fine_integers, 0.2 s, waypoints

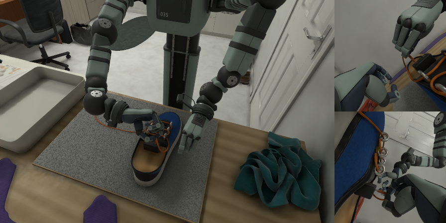R 634 114 146, 53 73 -42, -71 66 24, 0, tips 15 31 91, 17 42 92, 5 36 59, -8 34 52. L 632 181 115, 54 -17 -83, -84 0 -54, 7, tips 15 -25 91, 15 -54 92, 5 -36 62, -8 -34 55. Base. Camera 939 224 582, -68 -19 -71, -30 95 3
63375,11351,14617,-6878,19774,7594,0,1477,3103,9085,1715,4244,9175,537,3640,5920,-816,3412,5238,63173,18150,11523,-19032,19980,-7509,714,1483,-2520,9061,1462,-5353,9176,541,-3635,6209,-809,-3366,5523,0,0,0

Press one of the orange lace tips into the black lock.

63346,11391,14559,-6881,19783,7596,32,1579,4403,8383,1832,3143,8368,536,3641,5646,-817,3415,5083,63159,18153,11525,-19033,19982,-7509,686,1466,-2514,9057,1535,-5394,9174,539,-3642,6227,-811,-3367,5489,4,-5,-2
